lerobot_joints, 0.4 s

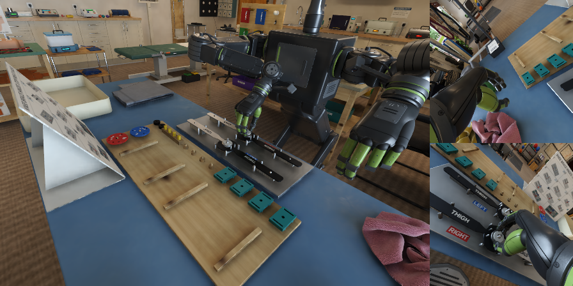R joints 92 11 -101 128 -129 99 -63, 352 25 51, 3 0 -100, 100 1 3, 23, tips 15 27 125, 24 65 126, 7 65 125, -10 41 59, -22 41 53. L joints 86 78 -68 108 76 -76 30, 479 392 181, 0 1 -100, -100 -1 0, 24, tips 15 -27 125, 24 -67 125, 6 -67 125, -10 -40 66, -21 -39 60. Torso joints 326. Base. Camera 906 456 440, -57 -62 -55, -76 65 4
{"right_j1.pos": 92.3, "right_j2.pos": 10.6, "right_j3.pos": -100.6, "right_j4.pos": 127.5, "right_j5.pos": -128.8, "right_j6.pos": 98.5, "right_j7.pos": -63.1, "right_grip.pos": 24, "right_thumb_x.pos": 15.0, "right_thumb_y.pos": 27.0, "right_thumb_z.pos": 124.5, "right_index_x.pos": 23.8, "right_index_y.pos": 65.3, "right_index_z.pos": 125.7, "right_middle_x.pos": 6.6, "right_middle_y.pos": 64.7, "right_middle_z.pos": 125.0, "right_ring_x.pos": -9.6, "right_ring_y.pos": 41.3, "right_ring_z.pos": 58.7, "right_little_x.pos": -21.5, "right_little_y.pos": 40.8, "right_little_z.pos": 52.9, "left_j1.pos": 86.1, "left_j2.pos": 78.2, "left_j3.pos": -67.6, "left_j4.pos": 108.0, "left_j5.pos": 76.1, "left_j6.pos": -75.9, "left_j7.pos": 30.0, "left_grip.pos": 25, "left_thumb_x.pos": 14.9, "left_thumb_y.pos": -27.4, "left_thumb_z.pos": 124.7, "left_index_x.pos": 23.6, "left_index_y.pos": -66.6, "left_index_z.pos": 125.4, "left_middle_x.pos": 6.0, "left_middle_y.pos": -66.5, "left_middle_z.pos": 125.4, "left_ring_x.pos": -9.8, "left_ring_y.pos": -40.2, "left_ring_z.pos": 66.1, "left_little_x.pos": -21.2, "left_little_y.pos": -39.1, "left_little_z.pos": 59.7, "t1.pos": 325.9, "forward.pos": 0.0, "left.pos": 0.0, "turn_left.pos": 0.0}

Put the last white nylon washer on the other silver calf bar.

{"right_j1.pos": 92.2, "right_j2.pos": 10.6, "right_j3.pos": -100.7, "right_j4.pos": 127.5, "right_j5.pos": -128.8, "right_j6.pos": 98.5, "right_j7.pos": -63.1, "right_grip.pos": 27, "right_thumb_x.pos": 14.9, "right_thumb_y.pos": 24.6, "right_thumb_z.pos": 124.6, "right_index_x.pos": 24.0, "right_index_y.pos": 67.6, "right_index_z.pos": 125.6, "right_middle_x.pos": 6.6, "right_middle_y.pos": 66.8, "right_middle_z.pos": 125.0, "right_ring_x.pos": -9.7, "right_ring_y.pos": 41.4, "right_ring_z.pos": 58.6, "right_little_x.pos": -20.8, "right_little_y.pos": 40.0, "right_little_z.pos": 53.7, "left_j1.pos": 86.1, "left_j2.pos": 78.2, "left_j3.pos": -67.6, "left_j4.pos": 108.0, "left_j5.pos": 76.2, "left_j6.pos": -75.9, "left_j7.pos": 30.0, "left_grip.pos": 25, "left_thumb_x.pos": 15.1, "left_thumb_y.pos": -26.7, "left_thumb_z.pos": 124.4, "left_index_x.pos": 23.8, "left_index_y.pos": -66.5, "left_index_z.pos": 124.6, "left_middle_x.pos": 6.0, "left_middle_y.pos": -66.9, "left_middle_z.pos": 124.9, "left_ring_x.pos": -9.9, "left_ring_y.pos": -39.5, "left_ring_z.pos": 66.0, "left_little_x.pos": -20.6, "left_little_y.pos": -39.1, "left_little_z.pos": 59.3, "t1.pos": 325.9, "forward.pos": 0.0, "left.pos": 0.0, "turn_left.pos": 0.0}
